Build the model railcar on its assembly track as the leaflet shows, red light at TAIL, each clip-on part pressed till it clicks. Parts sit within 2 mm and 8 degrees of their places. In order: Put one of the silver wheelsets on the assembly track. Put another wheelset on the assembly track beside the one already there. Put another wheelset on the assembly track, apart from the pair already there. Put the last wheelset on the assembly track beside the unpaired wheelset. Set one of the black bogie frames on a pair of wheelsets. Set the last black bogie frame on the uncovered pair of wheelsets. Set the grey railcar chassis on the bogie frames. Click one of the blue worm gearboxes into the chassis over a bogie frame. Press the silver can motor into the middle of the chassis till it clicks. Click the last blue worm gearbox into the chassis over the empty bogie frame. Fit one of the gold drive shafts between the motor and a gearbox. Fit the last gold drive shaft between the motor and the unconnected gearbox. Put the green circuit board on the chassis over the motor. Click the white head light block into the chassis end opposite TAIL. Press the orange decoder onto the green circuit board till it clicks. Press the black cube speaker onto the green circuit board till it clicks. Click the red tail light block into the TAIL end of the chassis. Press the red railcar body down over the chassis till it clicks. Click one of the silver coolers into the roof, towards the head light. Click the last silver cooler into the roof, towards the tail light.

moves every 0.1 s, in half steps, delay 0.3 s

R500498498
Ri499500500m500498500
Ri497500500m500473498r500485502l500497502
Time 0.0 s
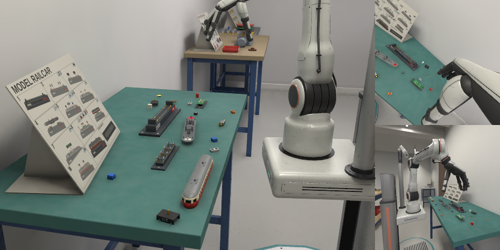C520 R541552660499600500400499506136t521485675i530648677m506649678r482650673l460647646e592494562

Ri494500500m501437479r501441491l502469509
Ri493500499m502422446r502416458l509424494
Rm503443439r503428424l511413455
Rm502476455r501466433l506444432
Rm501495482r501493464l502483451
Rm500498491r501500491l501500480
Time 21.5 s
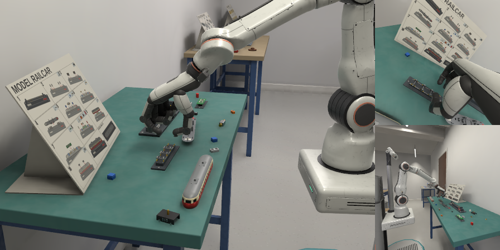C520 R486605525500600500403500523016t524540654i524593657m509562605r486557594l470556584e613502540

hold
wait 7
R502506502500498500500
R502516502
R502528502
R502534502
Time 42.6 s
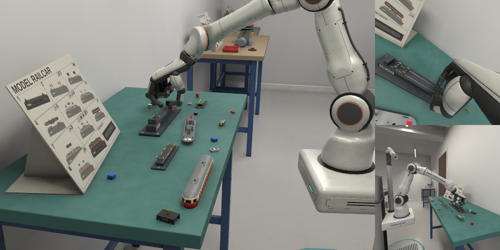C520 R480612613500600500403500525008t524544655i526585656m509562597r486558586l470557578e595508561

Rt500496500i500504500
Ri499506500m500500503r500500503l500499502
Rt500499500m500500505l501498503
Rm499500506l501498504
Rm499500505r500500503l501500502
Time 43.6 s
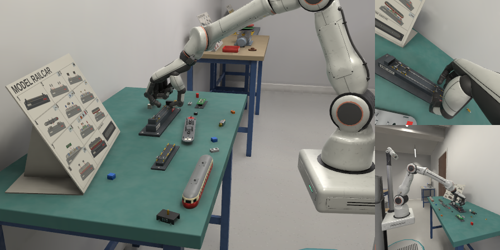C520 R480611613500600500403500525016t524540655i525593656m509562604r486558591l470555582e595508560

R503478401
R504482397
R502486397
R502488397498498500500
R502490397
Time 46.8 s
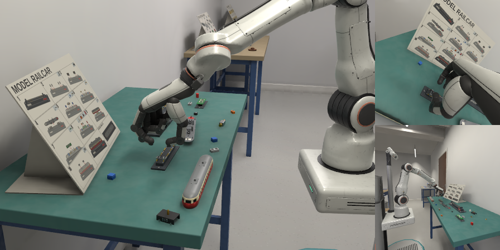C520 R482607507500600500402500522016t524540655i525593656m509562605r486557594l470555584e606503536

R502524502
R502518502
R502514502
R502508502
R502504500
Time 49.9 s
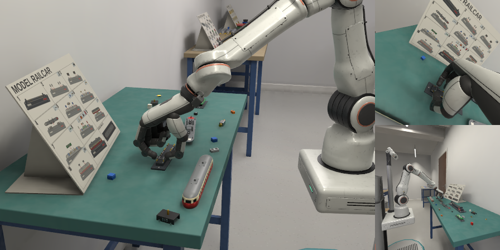C520 R482616508499600500403499522008t524544654i525586657m509562599r486557588l470557580e602504535

R502496502
R502490502
R502484502t501503500
R502478504
R502466516
R502458534
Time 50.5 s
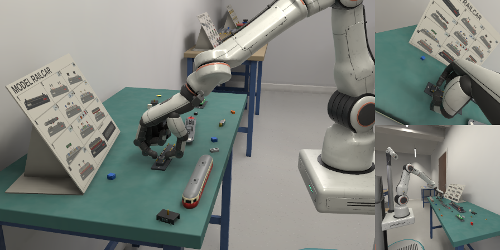C520 R482615508500600500403500522008t524544654i525585657m509563597r486558586l470557578e603504535

R501456562
R500460589
R500468607
R502476610
R502482610
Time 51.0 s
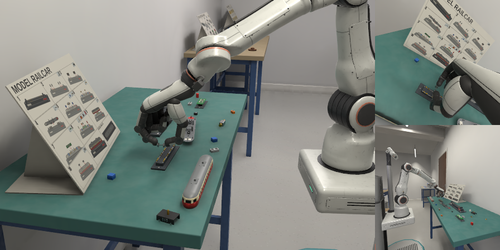C520 R482606518499600500402499522007t525545655i525585657m509563597r486558586l470557578e610502539

R500486611502502500500
R500488611
R501490613502502500500
R503494612
R502496610
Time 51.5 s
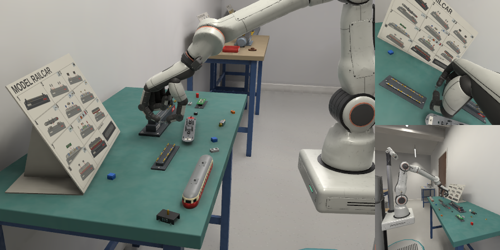C520 R482601544500600499402500522007t525545655i525585657m509563597r486558586l470557578e613502542

R501498613502502500500
R501502613
R503504612
R502506610
R502508610
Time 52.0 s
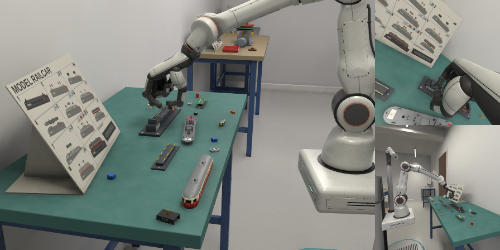C520 R482599574500600499403500523007t525545655i525585657m509563597r486558586l470557578e610502547

R502512608502502500500
R502518604
R502524592
R503526566
R502524538
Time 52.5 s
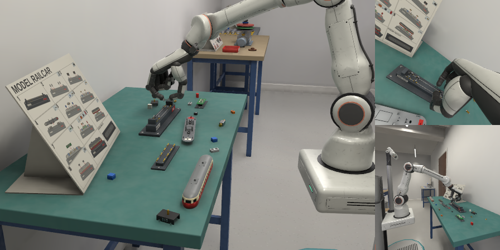C520 R481602608501600499403501523007t525545655i525585657m509563597r486558586l470557578e599506558

R502514516
R502506502
hold
hold
hold
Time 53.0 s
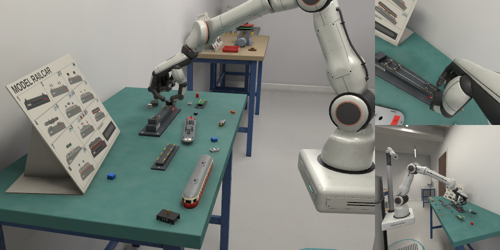C520 R481608621501600499403501523007t525545655i525585657m509563597r486558586l470557578e595509563

hold
R500498498
hold
R502498498
hold
hold
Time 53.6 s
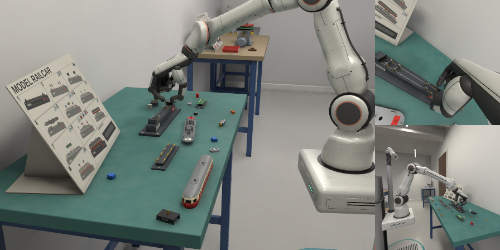C520 R481608620500600500403500524007t525545655i525585657m509563597r486558586l470557578e595509563

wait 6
R502504500
R502512500
R502514500
R502510500t499502499i500497499
R502508500
R502506500
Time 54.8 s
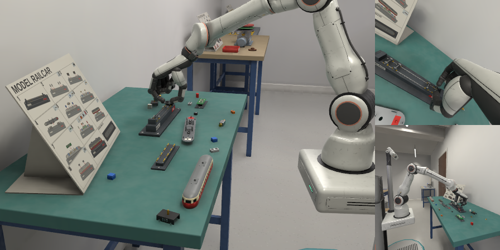C520 R481610620500600500403500524007t525545655i525585657m509563597r486558586l470557578e595509563

R504502500
R506500499
R504500498
R500500498
hold
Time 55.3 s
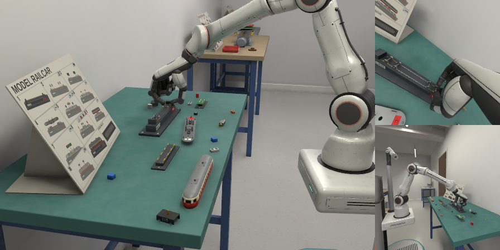C520 R482612620500600500403500524007t524545655i525585657m509563597r486558586l470557578e594509564

hold
hold
Rt500501500i500499500
Rt500499500i500499500
Ri500501500
Rt500498500i500502500
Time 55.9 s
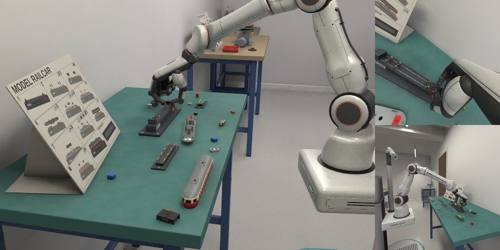C520 R482612620500600500403500524007t524545655i525585657m509563597r486558586l470557578e594509564

Rt500497500i499503500
Rt500497500i499504500
Rt500496500i499507500m500500503r500500503l500499502
Rt500498500m500499505
Rt501499500i500503500m500498505r500501504l500500502
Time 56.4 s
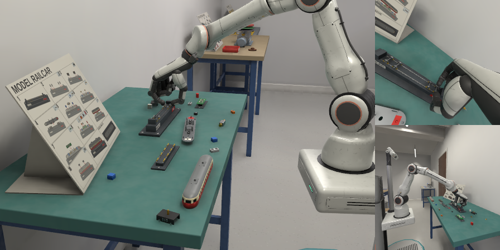C520 R481612620500600500403500524010t523543655i525587657m509563597r486558586l470557578e594509564

Rm500500505r500500503l500500502
R501488492t501501500r500500503l501500502
R503470477500496502500m500501503l501500502
R505458453500488502500t499497500i499503500r500499502l501500502
R506458425500480500500l500500502
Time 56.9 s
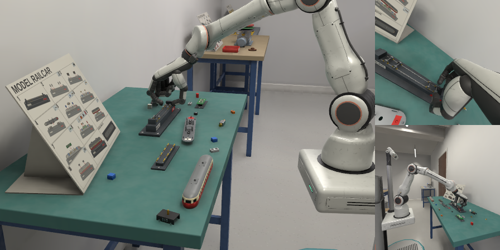C520 R481612620500600500403500524016t524540655i524593657m509561603r486558590l469557581e594509564

R505466405500474498500t500497500l500499502
R504472395500470498500
R506478393500470500500
R506482391498470500500
R506484393498470498500
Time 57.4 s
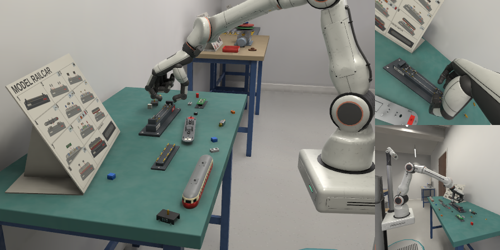C520 R482602602500600501400500508020t524537655i524596657m509562605r486557593l469556584e602505555

R506486391496468498500
R506490393496470498500
R506492393498470498500
R506492391498470500500
R506492391498470500500
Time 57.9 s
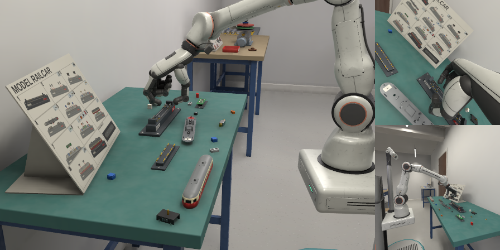C520 R484598573499600501402500479020t524537655i524596657m509562605r486557593l469555585e608503549

R506496389496468498500
R504496391496468498500
R506498393496470500500
R506498389498470500500
R506500391498470500500
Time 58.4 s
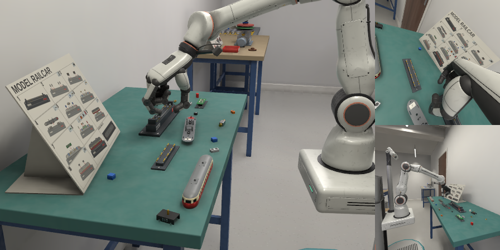C520 R485597546500600501411500454020t524537655i524596657m509562605r486557593l469555585e609502546

R506500391496470500500
R506500393496470500500
R506502391498470498500
R504504393498470500500
R506504391496470500500
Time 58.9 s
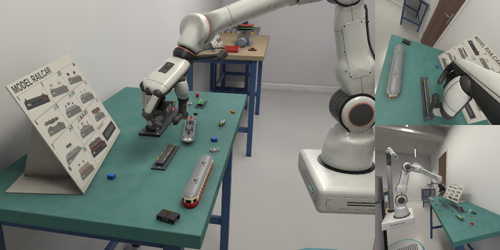C520 R486596516500600501427500431020t524537655i524596657m509562605r486557593l469555585e606503542

R506504393496470500500
R506506391498470500500
R504510393498470500500
R506512391496470500500
R504514395496470500500
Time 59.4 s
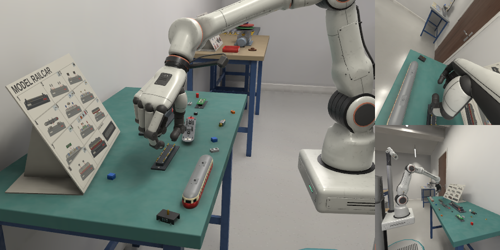C520 R487598486500600501450501413020t524537655i524596657m509562605r486557593l469555585e597505537

R506516393496470500500
R505522399498472500500
R504528407498478500500
R504532425496486500500
R503532453496494500500
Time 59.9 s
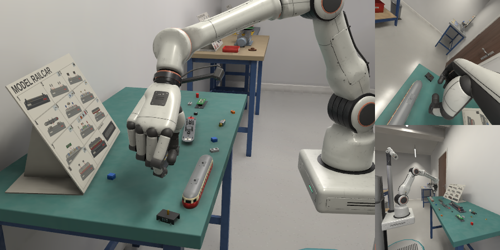C520 R489601457500600501477501403020t524537655i524596657m509562605r486557593l469555585e585512527

R502522480
R501510494
hold
hold
hold
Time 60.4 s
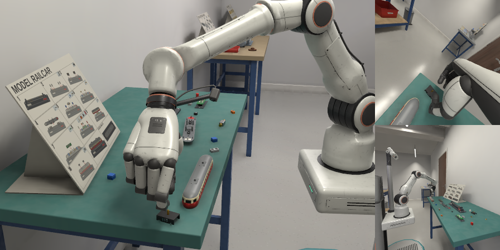C520 R489610439500600501488501401020t524537655i524596657m509562605r486557593l469555585e577519518

hold
R502498504
hold
R502496504
hold
hold
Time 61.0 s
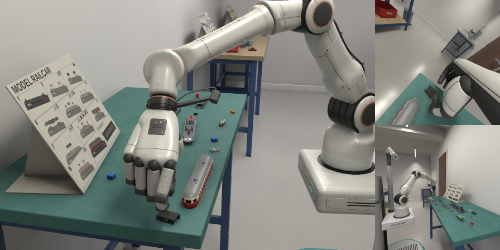C520 R489610439500600500488500401020t524537655i524596657m509562605r486557593l469555585e577519518

hold
R502506502
R502516502
R502526500
R502530500
R502532502
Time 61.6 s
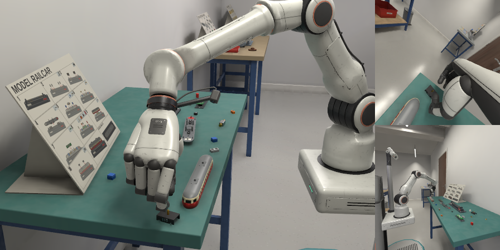C520 R489610440500600500488500401020t524537655i524596657m509562605r486557593l469555585e577519519

R502526504
R502518502
R502510502
R502508502
R502504502
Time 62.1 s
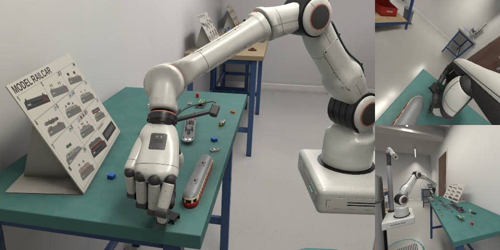C520 R489619440500600500488500401020t524537655i524596657m509562605r486557593l469555585e575521517

hold
hold
Rt500505500i500497500
Rt500507500i500495500
hold
Rt500503500i500495501
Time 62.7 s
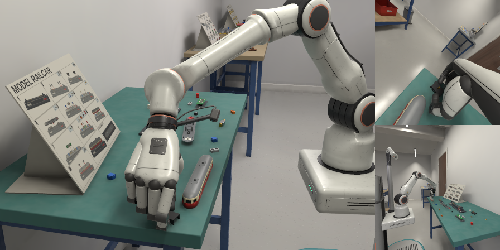C520 R489620440500600500488500401020t524537655i524596656m509562605r486557593l469555585e575521517

Rt500497500i500499500
Rt500499499i500498499m500500498r500500499l501500498
Rt501502498i501496498m500499495r500500496l501501496
Rt501504498
Rt501506499i501495499m500500495r500500496l501501496
